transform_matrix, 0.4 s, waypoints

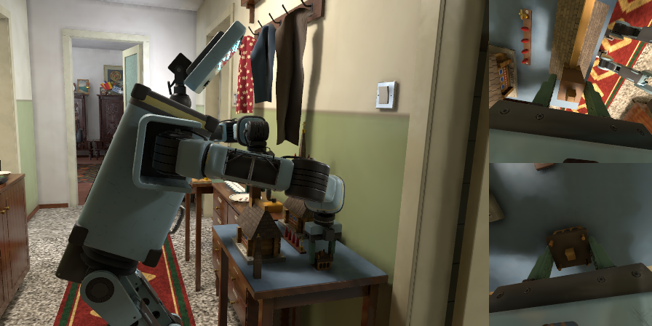R 537 -164 30, 0 1 -100, 100 1 0, 57. L 373 50 221, -1 0 -100, -100 -1 1, 48. Base. Camera -41 -1168 517, 29 94 -16, 96 -29 3
right matrix: -0.009 1.000 0.004 0.537 1.000 0.009 0.010 -0.164 0.010 0.005 -1.000 0.030; gripper: 0.057
left matrix: 0.009 -1.000 -0.005 0.373 -1.000 -0.009 0.001 0.050 -0.001 0.005 -1.000 0.221; gripper: 0.048
base: 0.000 0.000 0.000

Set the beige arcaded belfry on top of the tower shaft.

right matrix: -0.009 1.000 0.004 0.534 1.000 0.009 0.013 -0.162 0.013 0.005 -1.000 0.066; gripper: 0.047
left matrix: 0.009 -1.000 -0.005 0.375 -1.000 -0.009 0.000 0.051 0.000 0.005 -1.000 0.253
